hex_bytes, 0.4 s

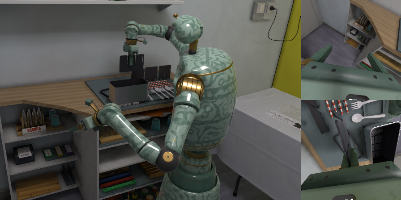R -82 579 1773, 0 100 1, 46 1 -89, 3. L -254 689 1184, -64 57 51, 62 -1 78, 110. Base. Camera 782, 3 42 91, 100 -7 0

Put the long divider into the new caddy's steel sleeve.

5B0BE87D1800800800FF6800800800800800800000800800800
